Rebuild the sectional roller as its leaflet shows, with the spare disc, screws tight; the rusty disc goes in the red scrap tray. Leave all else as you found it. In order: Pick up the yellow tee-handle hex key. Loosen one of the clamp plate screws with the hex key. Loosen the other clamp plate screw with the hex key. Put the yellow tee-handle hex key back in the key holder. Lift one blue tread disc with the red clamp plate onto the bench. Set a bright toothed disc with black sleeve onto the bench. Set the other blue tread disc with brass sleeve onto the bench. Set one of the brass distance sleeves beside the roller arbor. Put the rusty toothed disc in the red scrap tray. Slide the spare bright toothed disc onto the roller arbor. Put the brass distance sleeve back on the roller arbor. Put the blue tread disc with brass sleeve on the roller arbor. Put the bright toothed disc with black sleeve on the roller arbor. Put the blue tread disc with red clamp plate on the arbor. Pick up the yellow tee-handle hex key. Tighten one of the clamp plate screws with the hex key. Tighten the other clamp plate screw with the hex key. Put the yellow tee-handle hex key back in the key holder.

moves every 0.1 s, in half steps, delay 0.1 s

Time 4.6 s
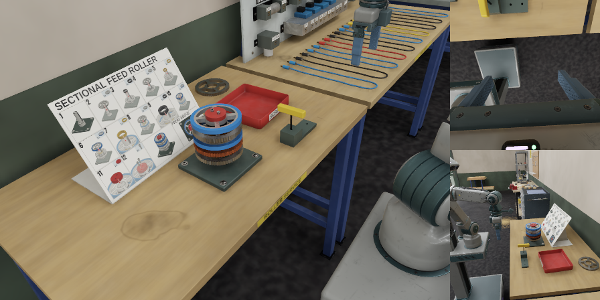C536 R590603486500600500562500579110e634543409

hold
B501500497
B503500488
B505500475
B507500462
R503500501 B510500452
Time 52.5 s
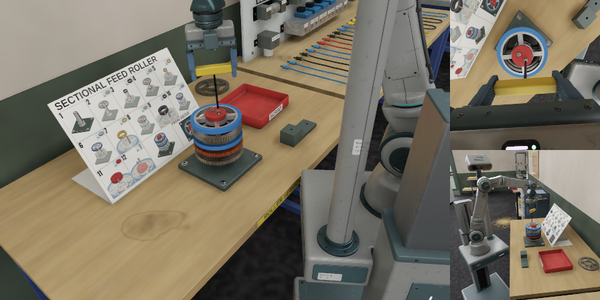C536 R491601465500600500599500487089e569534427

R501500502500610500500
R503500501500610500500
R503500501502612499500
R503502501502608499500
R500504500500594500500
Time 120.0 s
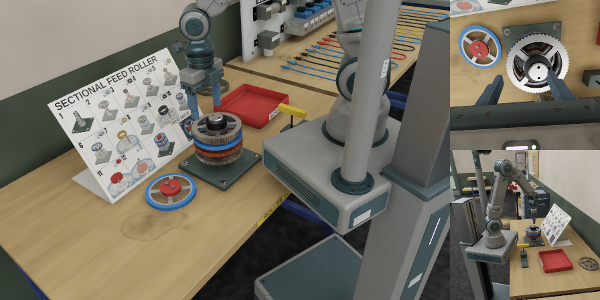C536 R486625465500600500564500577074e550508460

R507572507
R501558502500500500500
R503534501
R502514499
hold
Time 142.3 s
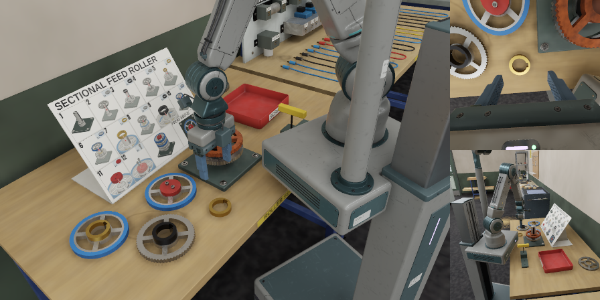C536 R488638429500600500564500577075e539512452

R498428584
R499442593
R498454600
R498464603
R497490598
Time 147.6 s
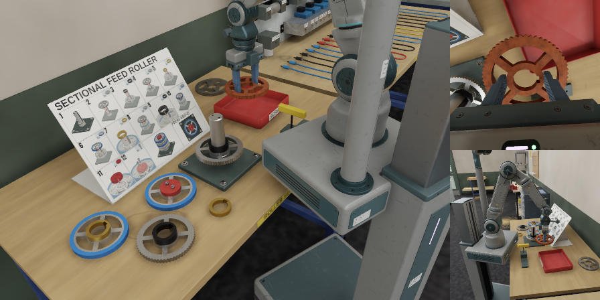C536 R514638520500600500580500561061e553512481

R537554583501510502500
R533560572501508502500
R523558549500506500500
R511548526
R504526507
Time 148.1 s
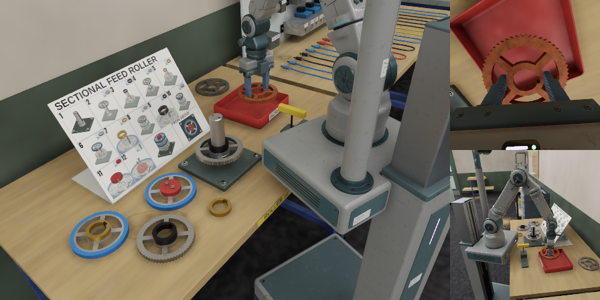C536 R521654537500600499583500555061e550521499

hold
hold
R500496500
R498498504
R486502518
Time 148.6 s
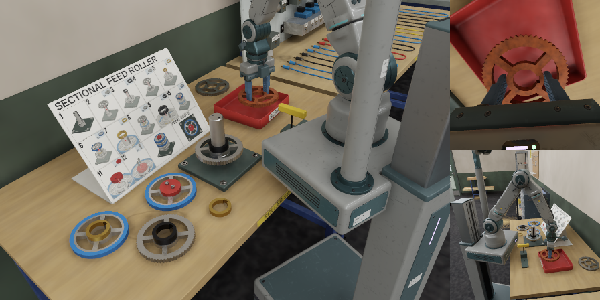C536 R521656537500600500583500555061e549522500

R472510531
R472530531
R480544522
R491548508
R497542502
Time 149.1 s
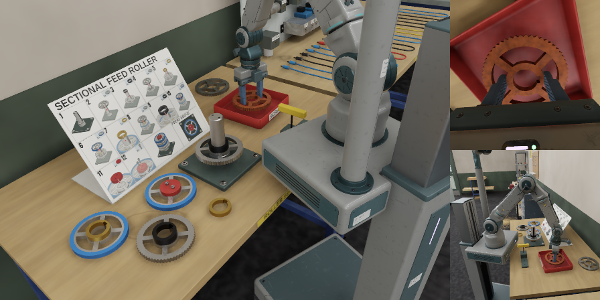C536 R516665544500600500583500555061e543531508

R501530497
R502516499
R502506499
hold
hold
R500500500
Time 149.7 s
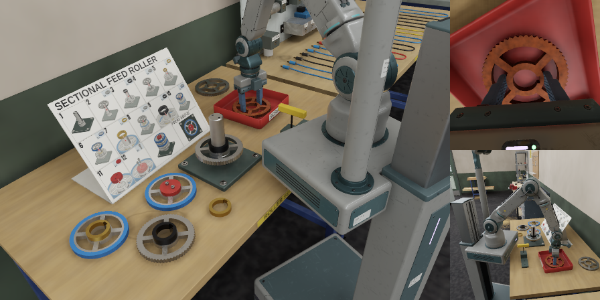C536 R516670543500600500583500556061e541534510

R500502500500500500513
hold
hold
hold
R500496500
R500472500
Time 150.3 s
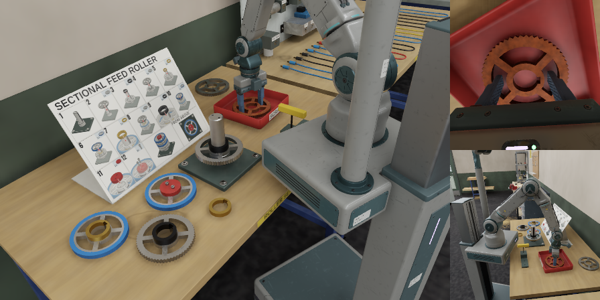C536 R516670544500600500583500555074e541534510

R497446502
R489428516
R473426536
R452454560498498501500
R440488577500496500500
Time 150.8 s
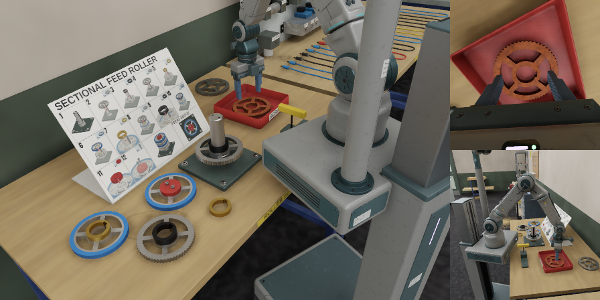C536 R512655549500600500583500556074e544528506

R433510586500496500500
R432516587500496500500
R432518587500496500500
R432520587500494500500
R433520586
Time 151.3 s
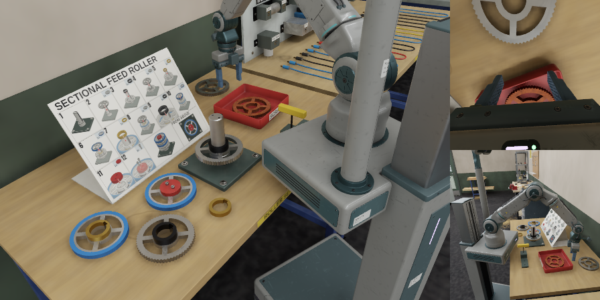C536 R494657573501600499581500559074e535547519

R437520584501496502500
R448524568
R463524546
R481514523503498501500
hold
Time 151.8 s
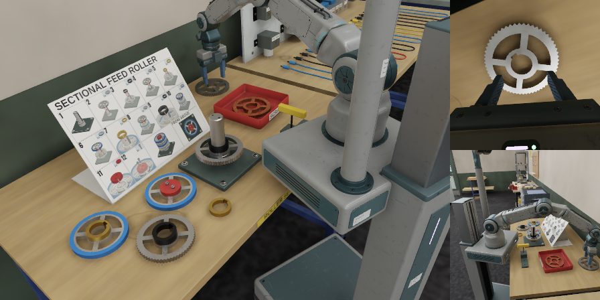C536 R481663590501600499579500561074e528568527

R500500500
hold
R500502500500496500500
R496506500500468500500
R494514501498440501500
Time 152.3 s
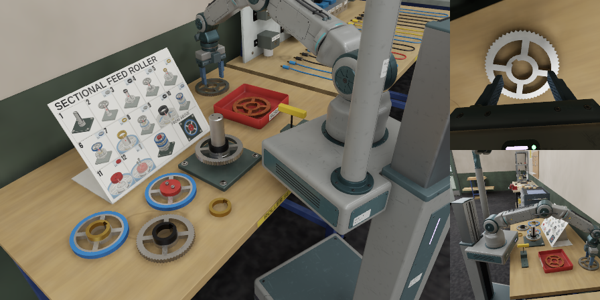C536 R481663591500600500576500565074e528569527

R492516503498428501500
R494518501501434502500
R496524500501458502500
R498530501500484500500
R498522501500496500500
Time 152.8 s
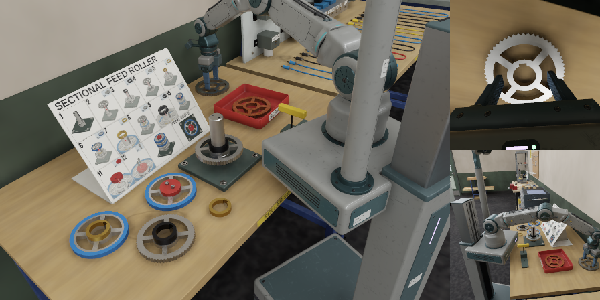C536 R479669591500600500534500594074e529574529

R499512498500500500460
R500502500500500500460
R503500501500500500460
R500500500500500500490
R500500500500500500490
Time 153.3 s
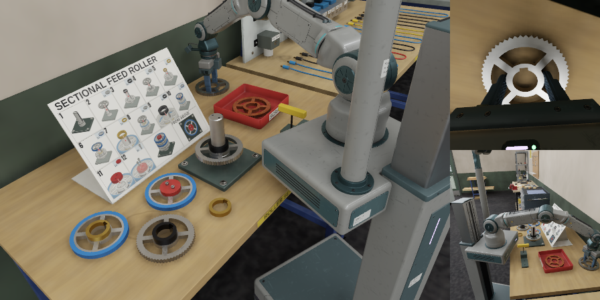C536 R479671591500600500533500594061e529575530

R500500500500500500490
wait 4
R502476496500502500500
R505450490500506500500
R515422472502514499500
R528414447502524499500
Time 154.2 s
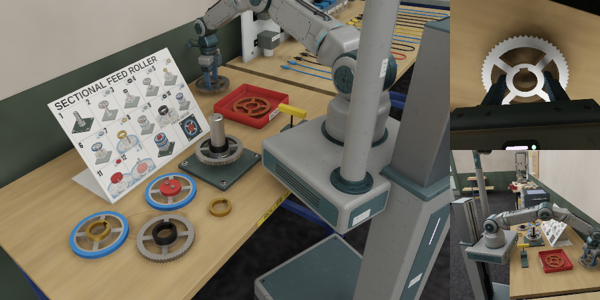C536 R480663588500600500538500592061e531566527

R537424427500532500500
R543440417500538500500
R546452410500540500500
R545456406499542498500
R543460405497542499500
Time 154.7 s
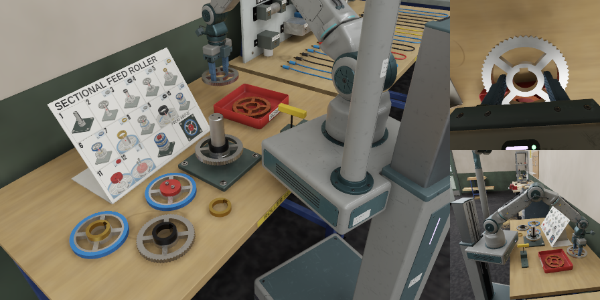C536 R491648566500600501568500573061e537537512

R538462406499544498500
R533460405500544500500
R528460400500544500500
R522460399499544498500
R518460400499544498500
